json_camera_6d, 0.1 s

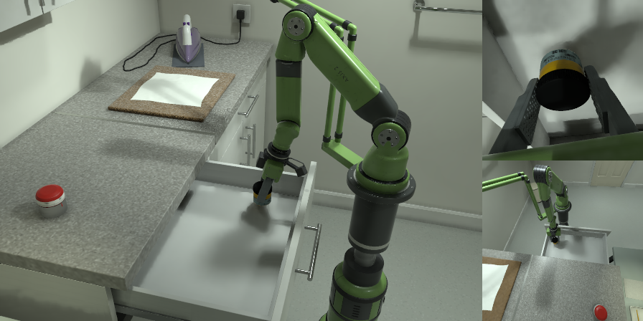R 58 96 1316, -28 79 55, -11 55 -83, 53. Camera 844, 0 -84 -54
{"arm": {"position": [0.058, 0.096, 1.316], "rotation": [0.954, 0.291, 0.067, -0.108, 0.546, -0.831], "gripper": 0.053}}

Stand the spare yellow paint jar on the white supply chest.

{"arm": {"position": [0.058, 0.089, 1.312], "rotation": [0.954, 0.294, 0.062, -0.115, 0.547, -0.829], "gripper": 0.044}}
